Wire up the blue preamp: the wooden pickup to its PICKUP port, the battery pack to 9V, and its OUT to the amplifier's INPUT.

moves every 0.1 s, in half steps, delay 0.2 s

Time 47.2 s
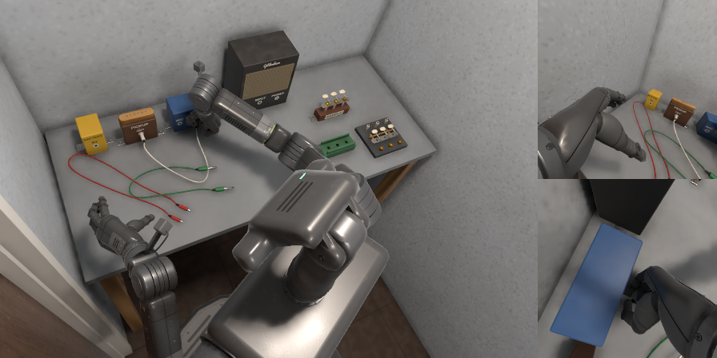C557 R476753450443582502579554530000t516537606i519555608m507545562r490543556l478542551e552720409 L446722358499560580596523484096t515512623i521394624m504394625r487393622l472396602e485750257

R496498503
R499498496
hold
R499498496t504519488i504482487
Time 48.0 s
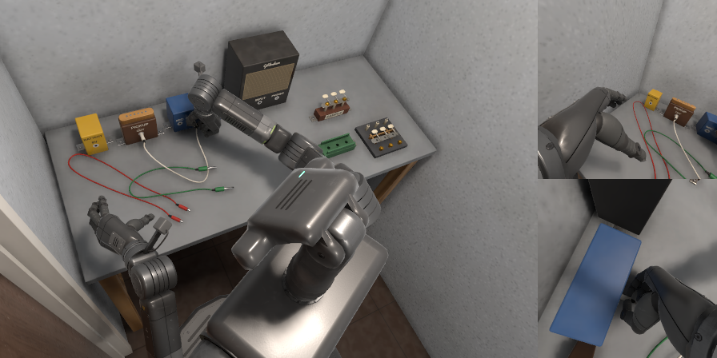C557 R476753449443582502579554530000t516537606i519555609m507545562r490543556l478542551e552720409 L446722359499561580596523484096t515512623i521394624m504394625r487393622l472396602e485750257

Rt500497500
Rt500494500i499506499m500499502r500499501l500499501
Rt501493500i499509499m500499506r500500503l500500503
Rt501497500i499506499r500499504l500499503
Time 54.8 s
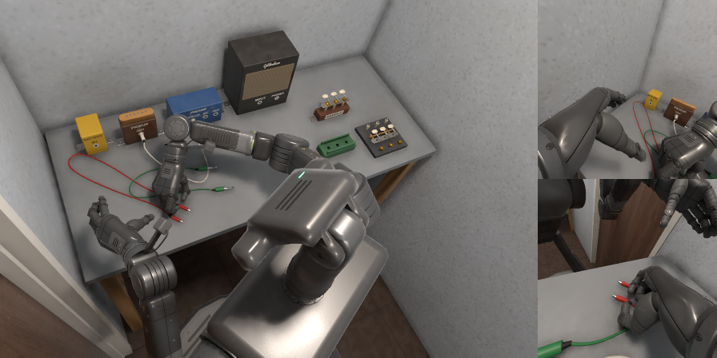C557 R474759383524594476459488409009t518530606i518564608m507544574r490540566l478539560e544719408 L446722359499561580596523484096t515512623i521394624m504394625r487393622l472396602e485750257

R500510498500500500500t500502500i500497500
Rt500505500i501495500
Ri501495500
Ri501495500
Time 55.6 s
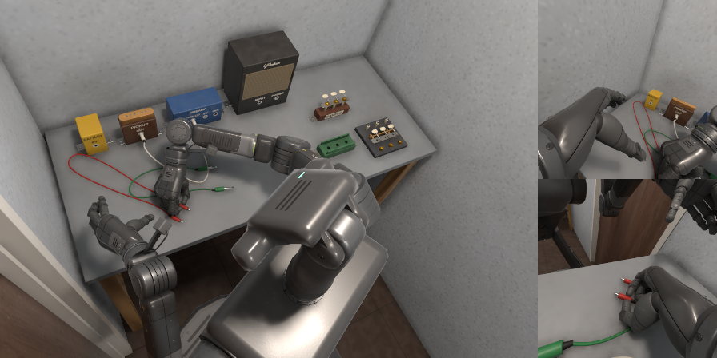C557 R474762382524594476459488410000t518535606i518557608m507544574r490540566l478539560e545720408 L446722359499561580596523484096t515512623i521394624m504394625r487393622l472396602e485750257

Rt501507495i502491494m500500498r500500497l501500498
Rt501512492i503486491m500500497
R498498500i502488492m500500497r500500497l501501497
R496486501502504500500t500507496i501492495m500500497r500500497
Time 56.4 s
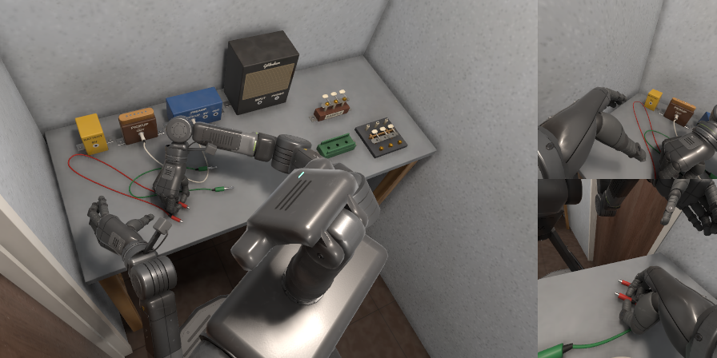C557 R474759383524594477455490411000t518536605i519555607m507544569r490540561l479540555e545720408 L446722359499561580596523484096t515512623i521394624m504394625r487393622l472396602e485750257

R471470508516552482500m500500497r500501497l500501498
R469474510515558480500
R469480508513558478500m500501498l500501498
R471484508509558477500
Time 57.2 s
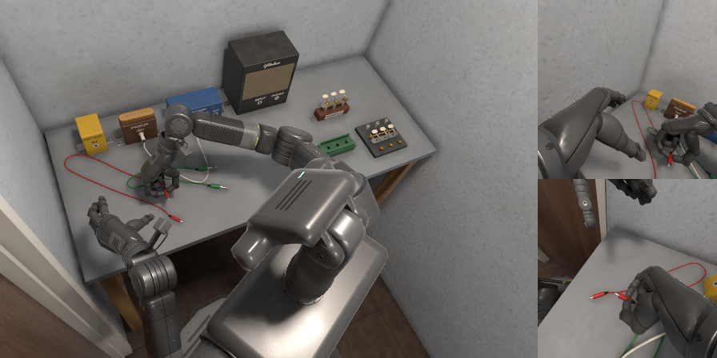C557 R463750386532591472410520463000t518536606i519555608m507545563r490542556l478542551e545716411 L446722359499561580596523484096t515512623i521394624m504394625r487393622l472396602e485750257

R471490508501558476500
R471490510499558476500e476486501
R471490510495558476500
R471492510493558479500
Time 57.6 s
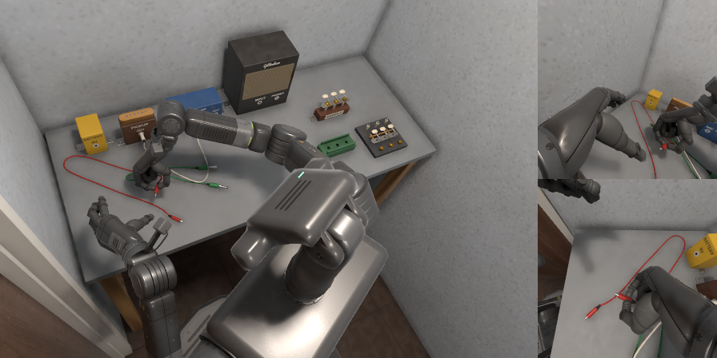C557 R457748388534585459407537500000t518536606i519555608m507545563r490543556l478542551e540714411 L446722359499561580596523484096t515512623i521394624m504394625r487393622l472396602e485750257

R473494508493558481500
R473494510492560483500
R473492508492560485500
R473494510492560485500
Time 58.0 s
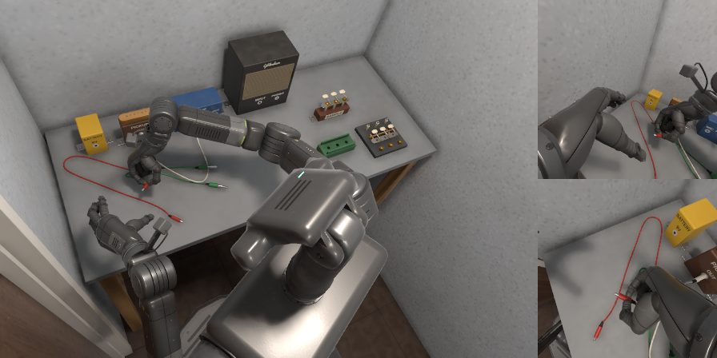C557 R451746390526578443421551534000t518536606i519555608m507545562r490543556l478542551e536712411 L446722359499561580596523484096t515512623i521394624m504394625r487393622l472396602e485750257

R473496510490560487500t501507497i502492496
R471498508489562489500
R471498508490562489500
R473498508491560491500
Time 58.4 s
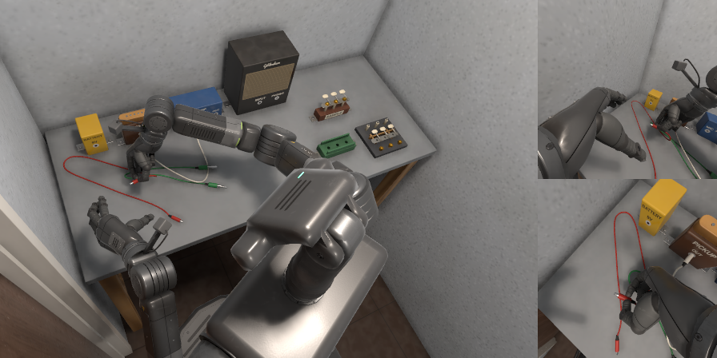C557 R445745391506572431446561558000t518536606i519555608m507545562r490543556l478542551e533713409 L446722359499561580596523484096t515512623i521394624m504394625r487393622l472396602e485750257

R473500508491560491500
R473502510491562493500
R471502510493562493500
R473504508493562495500e486506488
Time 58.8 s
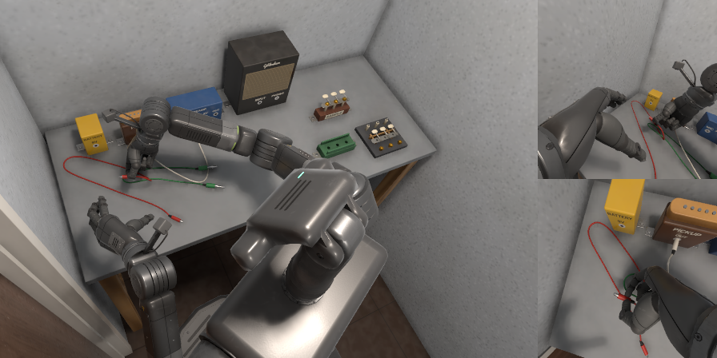C557 R438745393481567429478568570000t518535606i520555608m507545562r490543556l478542551e531715406 L446722359499561580596523484096t515512623i521394624m504394625r487393622l472396602e485750257

R471504508493564495500
R471506510495562495500
R469506510495562495500
R469508512495562495500
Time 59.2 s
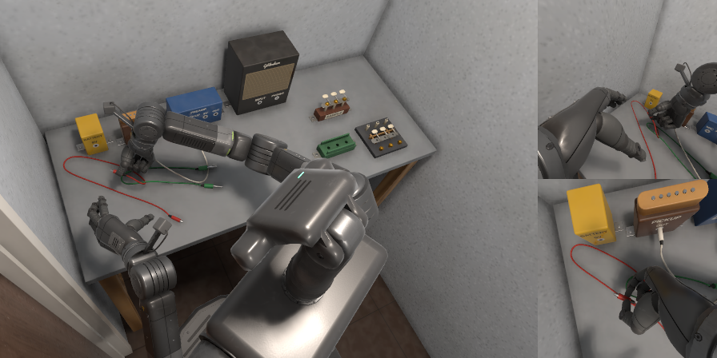C557 R431746396454566440511571569000t518535606i520555608m507545562r490543556l478542551e528716403 L446722359499561580596523484096t515512623i521394624m504394625r487393622l472396602e485750257

R468508514495564495500
R464510519495564495500
R463510523494562497500t501508496i500492495
R462512529494558499500t501507497i500493496
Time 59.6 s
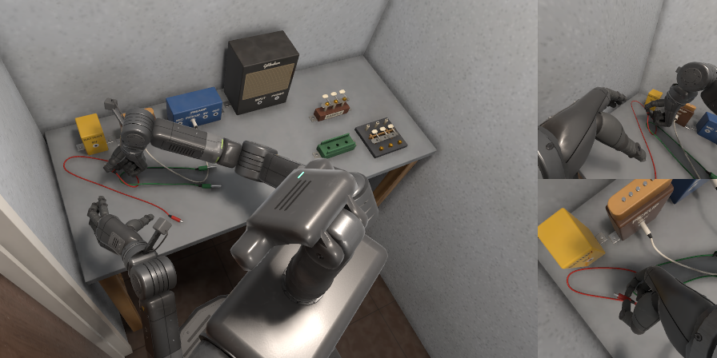C557 R424748400435566462541572555000t518535606i520555608m507545562r490543556l478542551e522717398 L446722359499561580596523484096t515512623i521394624m504394625r487393622l472396602e485750257

R462514535496550499500
R465512539496538499500
R473512538498524500500t501509496i502491495
R484506528498512500500t501510495i502490494
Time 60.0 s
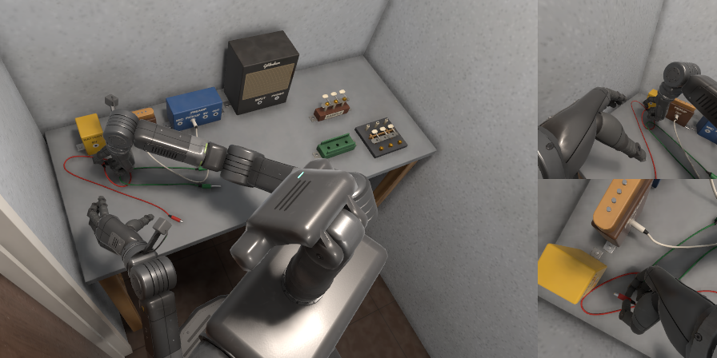C557 R416752407427566485560573533000t518535606i519555608m507545562r490543556l478542551e512715392 L445722359499561580596523484096t515512623i521394624m504394625r487393622l472396602e485750257

R492504515500504500500t501512493i501488492
R497498506t501511494i498489493r500501500
Rt501507496i496494496
Rt502507496
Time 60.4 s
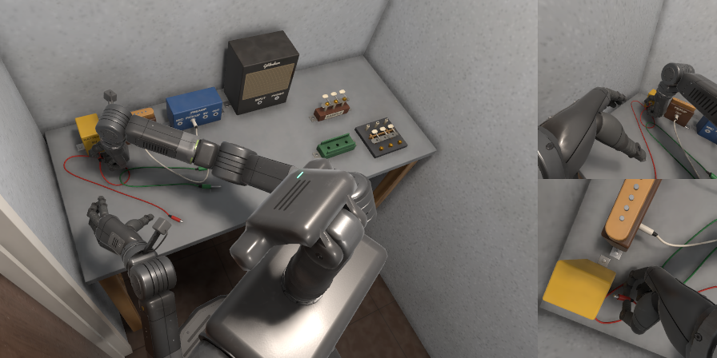C557 R412753412426566490562574527000t517536606i522554608m507545562r490543556l478542551e507711390 L445722359499561580596523484096t515512623i521394624m504394625r487393622l472396602e485750257

hold
hold
hold
R503498496
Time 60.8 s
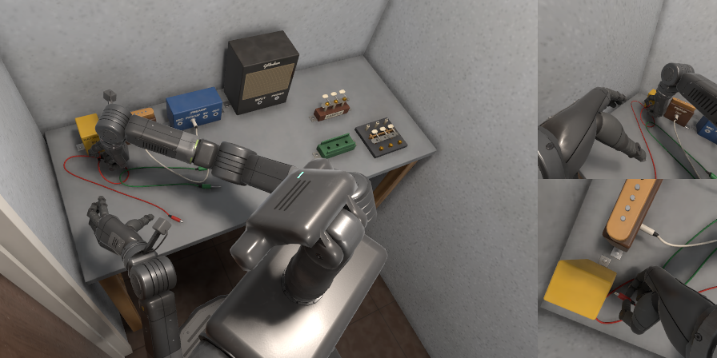C557 R412753412426566490562574527000t518536606i519555608m507545562r490543556l478542551e507710390 L445722359499561580596523484096t515512623i521394624m504394625r487393622l472396602e485750257

R507498493498498500500
R509498491496498501500
R507498489494498499500
R507498489496498499500e505498507
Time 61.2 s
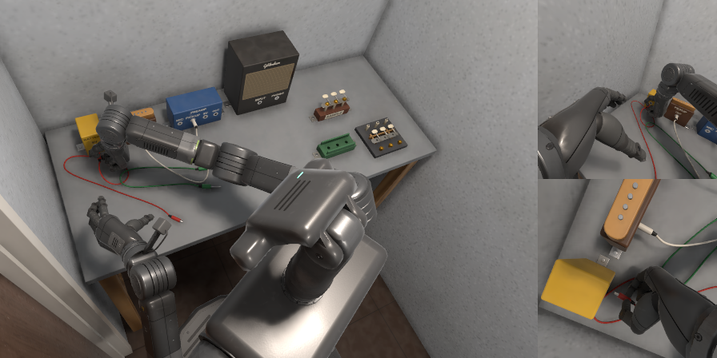C557 R413753411426566489562574527000t518535606i519555608m507545562r490543556l478542551e508711390 L445722359499561580596523484096t515512623i521394624m504394625r487393622l472396602e485750257

R507496489496496499500e505500507
R509496489496496501500e507504505
R506498487494496501500
R507498489
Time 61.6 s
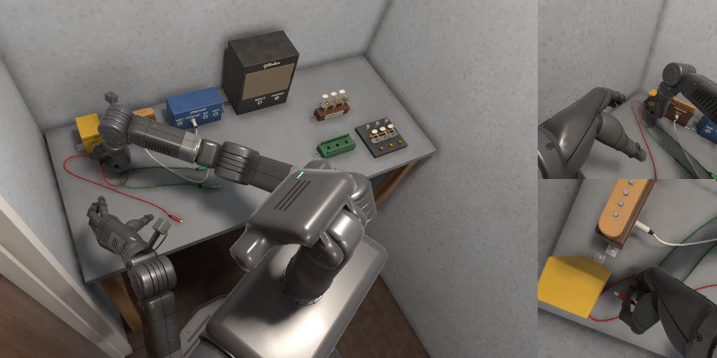C557 R414753409426566486562574526000t518535606i519555608m507545562r490543556l478542551e509711391 L445722359499561580596523484096t515512623i521394624m504394625r487393622l472396602e485750257

R507498489496496499500
R507496489496496499500
R507496489496496499500
R507498489496498499500t500507497
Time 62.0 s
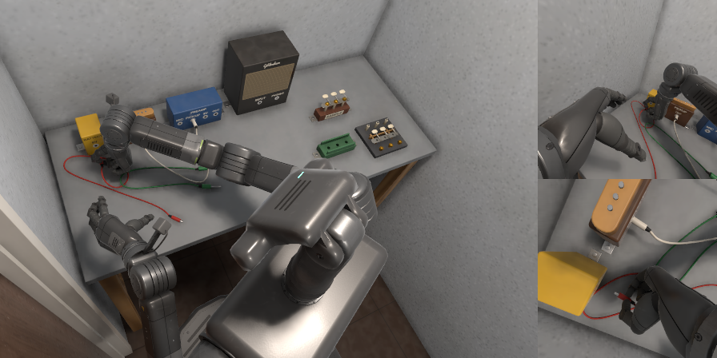C557 R415753407427566482561575525000t518535606i519555608m507545562r490543556l478542551e510712391 L445722359499561580596523484096t515512623i521394624m504394625r487393622l472396602e485750257

R507498489496498499500
R507498489496498501500
R507498489496496501500
R507498489496496499500
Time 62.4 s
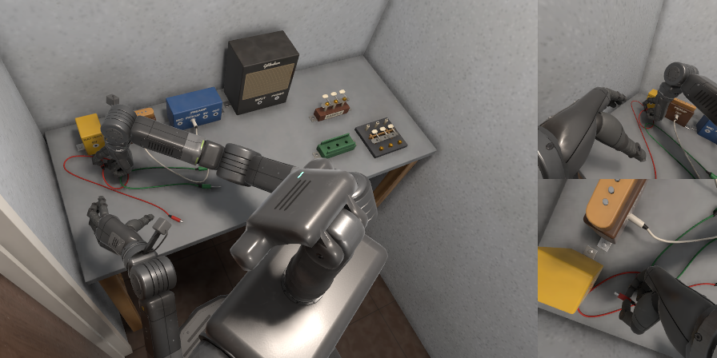C557 R416753405428566479562575524000t518535606i519555608m507545562r490543556l478542551e510713391 L445722359499561580596523484096t515512623i521394624m504394625r487393622l472396602e485750257

R507496489496496499500
R507496489496498499500
R507498489496498499500
R507498489496498501500
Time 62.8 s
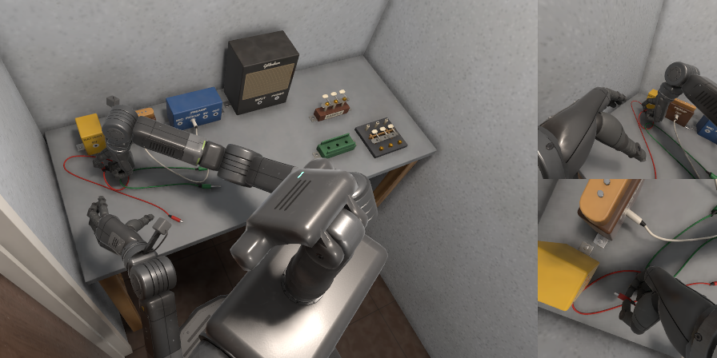C557 R418753402429566475561575523000t518535606i519555608m507545562r490543556l478542551e511714391 L445722359499561580596523484096t515512623i521394624m504394625r487393622l472396602e485750257

R507498489496496501500
R509498489496496499500
R507498489496496499500
R507498489496498499500
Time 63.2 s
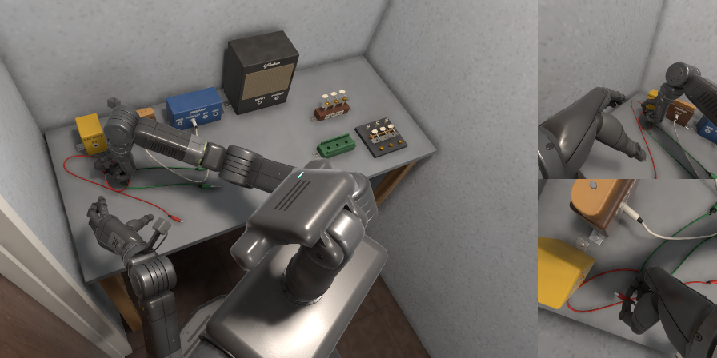C557 R419753400429565472561576522000t518535606i519555608m507545562r490543556l478542551e512715391 L445722359499561580596523484096t515512623i521394624m504394625r487393622l472396602e485750257

R507498489496498501500
R507498489496498501500
R507498489496496499500
R507498489496496499500
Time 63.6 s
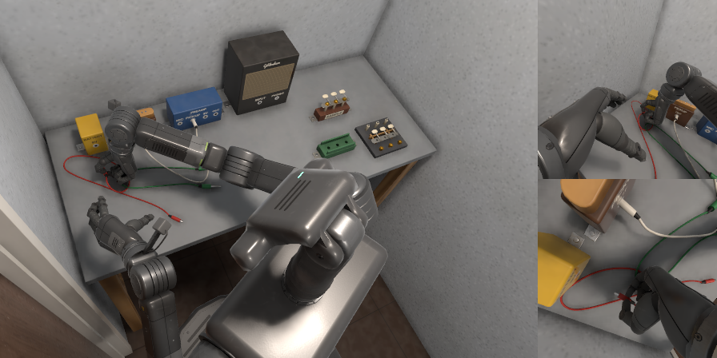C557 R420753398430565469561576521000t518535606i519555608m507545562r490543556l478542551e512716391 L445722359499561580596523484096t515512623i521394624m504394625r487393622l472396602e485750257

R507498489494496499500
R507498489
R507496489496498501500
R507498489496496499500
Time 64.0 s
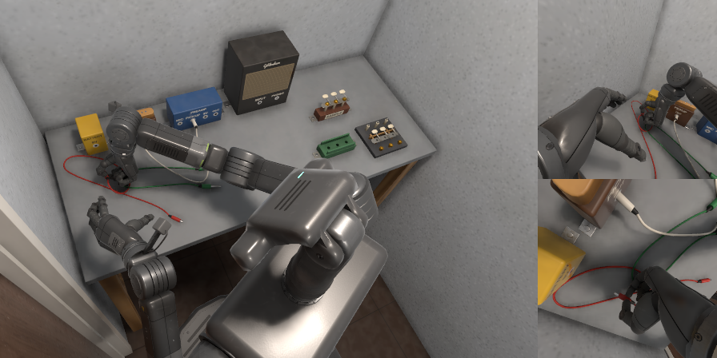C557 R421753396432564465561576520000t518535606i519555608m507545562r490543556l478542551e513716391 L445722359499561580596523484096t515512623i521394624m504394625r487393622l472396602e485750257

R507498489496496499500t499507496
R507498489496498499500
R506498487496498501500
R507498489496496501500
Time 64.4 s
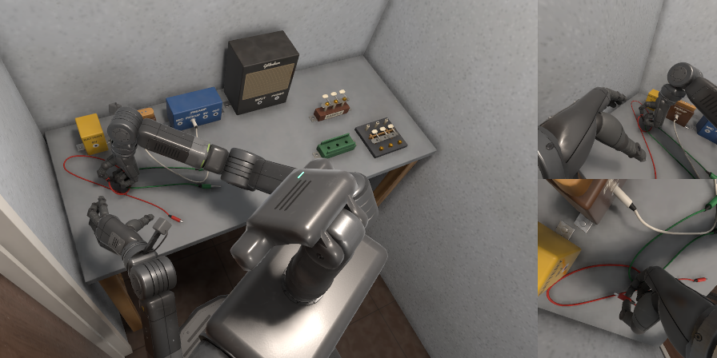C557 R422753394433563462562577519000t517535606i519555608m507545562r490543556l478542551e513717391 L445722359499561580596523484096t515512623i521394624m504394625r487393622l472396602e485750257

R507498489496496499500
R507498489496498499500
R507498489496498499500
R507498489496496501500
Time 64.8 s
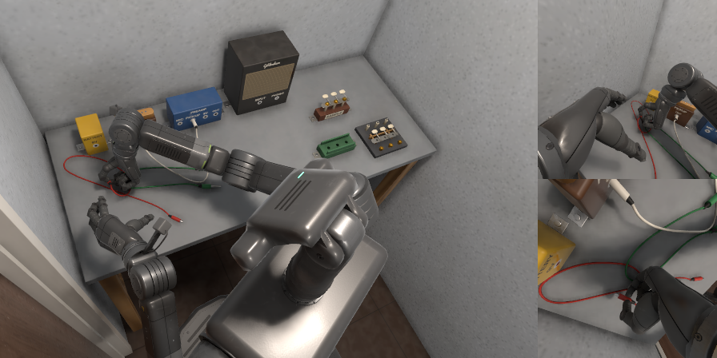C557 R423753392434563459562577518000t517535606i519555608m507545562r490543556l478542551e514718390 L446722359499561580596523484096t515512623i521394624m504394625r487393622l472396602e485750257

R507498489496496501500e505500505
R507498489496496499500e505500507
R507498489496498499500e503498506
R507498489496498499500e503500504
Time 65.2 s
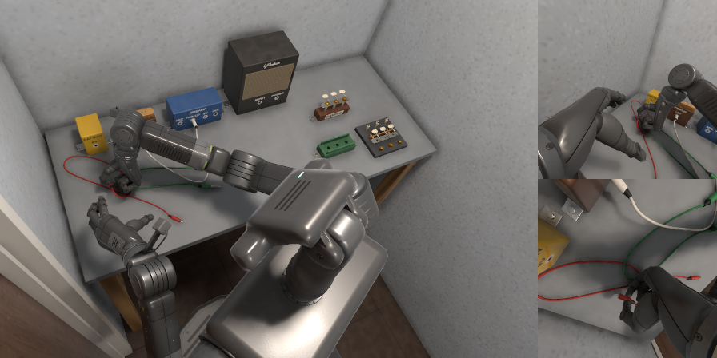C557 R425753389435562455561577517000t517535606i519555608m507545562r490543556l478542551e515719390 L445722359499561580596523484096t515512623i521394624m504394625r487393622l472396602e485750257

R507496489494496501500e504500503
R507498489e504502503
R507498489496496499500e503500504
R507498489496498499500e502500502
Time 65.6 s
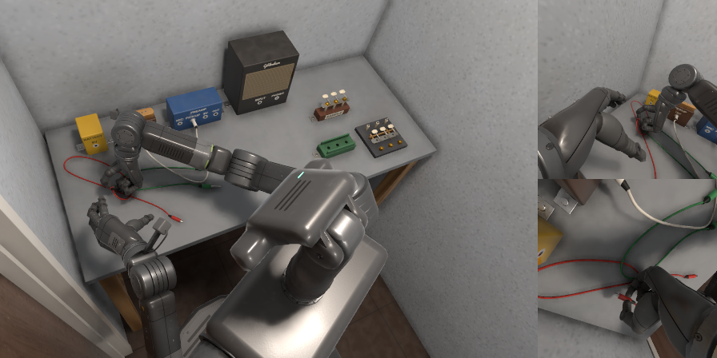C557 R426753387436560452561577516000t517535606i519555608m507545562r490543556l478542551e515719391 L445722359499561580596523484096t515512623i521394624m504394625r487393622l472396602e485750257

R507498489496498499500e502500502
R507498489496496499500e504500501
R507500489496496499500e503502504
R507498489496498501500e504502503
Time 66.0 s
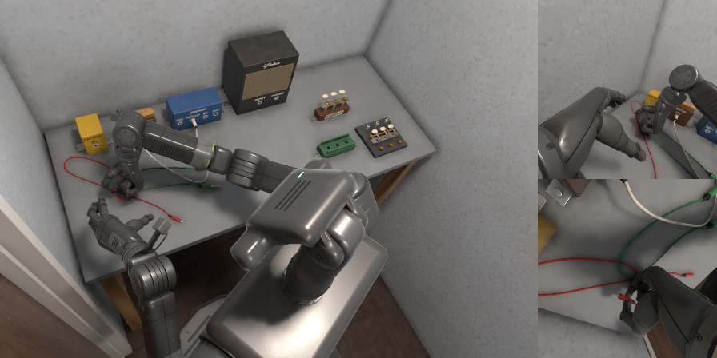C557 R427753385438559449562577515000t517535606i519555608m507545562r490543556l478542551e516719392 L445722359499561580596523484096t515512623i521394624m504394625r487393622l472396602e485750257

R507498489496498501500e504500503
R507498489496496499500e502500502
R507498489496496499500e502500502
R506498487494496499500e502500502
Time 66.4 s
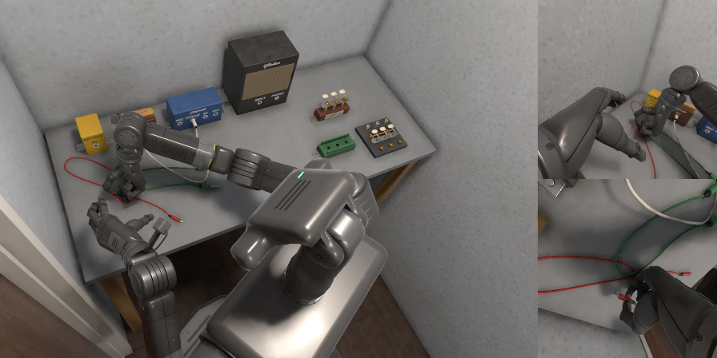C557 R428753383439558446562577514000t517535606i519555608m507545562r490543556l478542551e517719392 L446722359499561580596523484096t515512623i521394624m504394625r487393622l472396602e485750257

R507498489e504500503
R507500489496498499500e503502504
R507498489496498499500e503502504
R507498489496496499500e502500502
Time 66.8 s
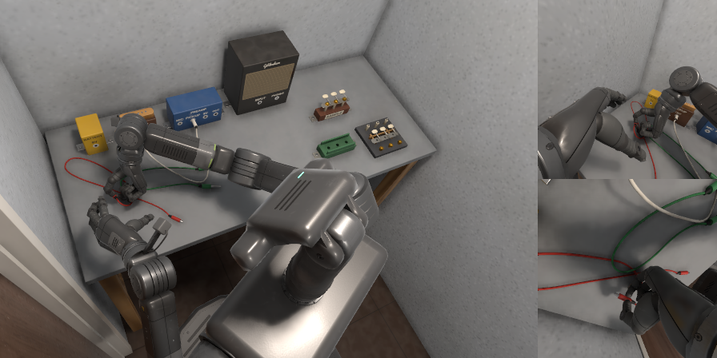C557 R429753381441557443562577513000t517535606i519555608m507545562r490543556l478542551e517719393 L445722359499561580596523484096t515512623i521394624m504394625r487393622l472396602e485750257

R507498489496496501500e504500501
R507498489496496501500e504500501
R507498489496498499500e503500504
R507498489496498499500e503500504
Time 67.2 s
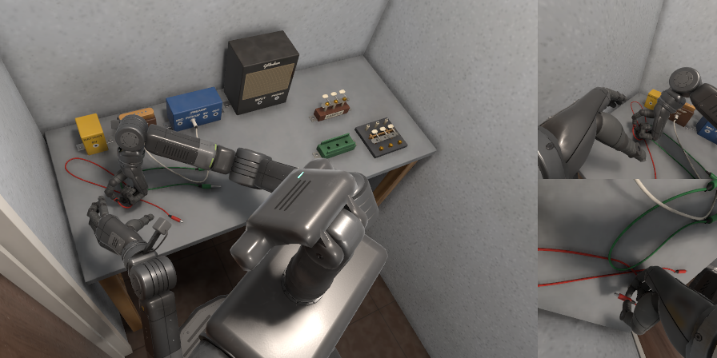C557 R430753379442555440562577512000t517535606i519555608m507545562r490543556l478542551e518719393 L446722359499561580596523484096t515512623i521394624m504394625r487393622l472396602e485750257

R505498489496496499500t502508497i502492496e502500502
R505498489496496501500e502500502
R506498487494496501500e502500502
R507498489e504500501
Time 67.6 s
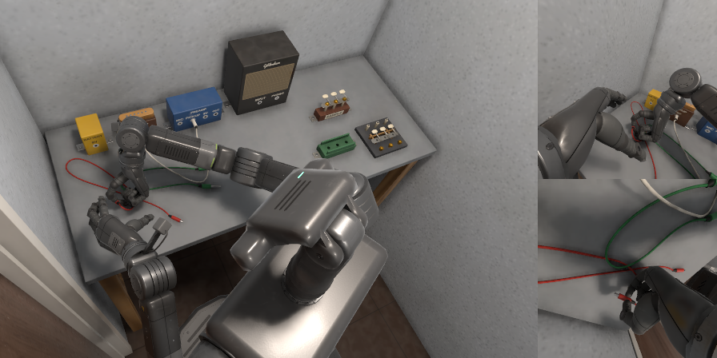C557 R432753377444554437563577511000t517536606i519555608m507545562r490543556l478542551e519719394 L446722359499561580596523484096t515512623i521394624m504394625r487393622l472396602e485750257

R507498489496498499500e502500502
R507498489496498499500e502500502
R507498489496496499500e503500504
R507498489496496499500e502500502
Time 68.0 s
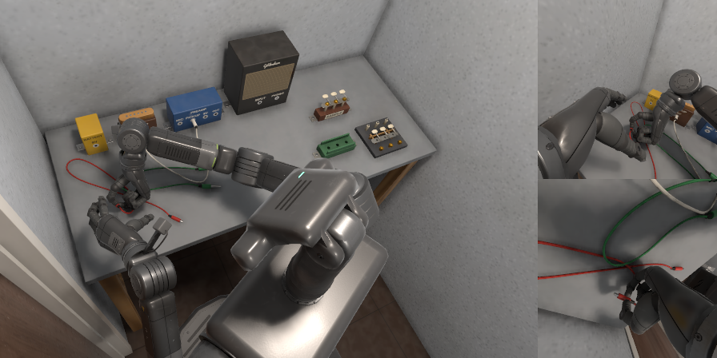C557 R433753374445552435563577509000t518536606i520555609m507545562r490543556l478542551e519719394 L446722359499561580596523484096t515512623i521394624m504394625r487393622l472396602e485750257

R507500489496496499500e502500502
R505498489496498501500e502500502
R507498489496498501500e503500504
R507498489496498499500e502500502
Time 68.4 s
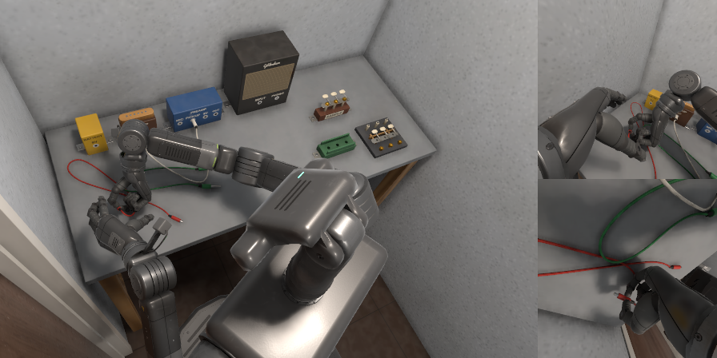C557 R434753372447551432563577509000t518536606i520555609m507545562r490543556l478542551e520719395 L446722359499561580596523484096t515512623i521394624m504394625r487393622l472396602e485750257

R507500489496496499500e500500502
R504500487494496499500e500500502
R505498489
R507498489496498501500
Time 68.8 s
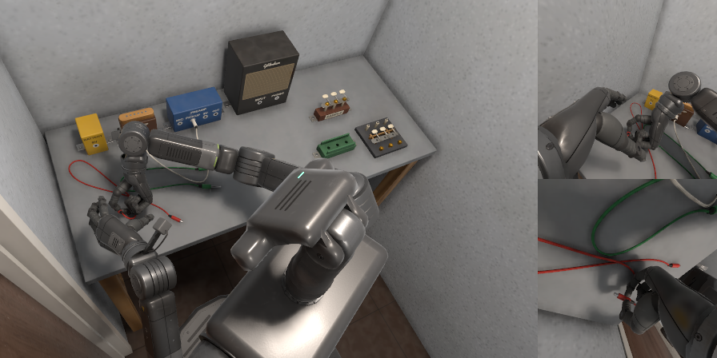C557 R435753370449549429563577508000t518536607i520555609m507545562r490543556l478542551e520719395 L446722359499561580596523484096t515512623i521394624m504394625r487393622l472396602e485750257

R507498489496496501500
R507498489496496499500
R505498489496496499500
R506498487496498499500
